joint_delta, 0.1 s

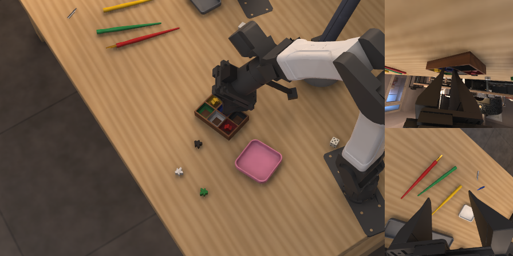R joints -17 -21 127 50 80 109, 353 -317 130, 43 4 -90, 75 -57 33, 75. L joints 68 -2 136 13 119 36, 239 24 23, 63 -25 -74, 39 92 2, 16. Camera 487 707 1250, -11 -47 -87, -93 35 -7

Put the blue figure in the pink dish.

L500500500500500502484
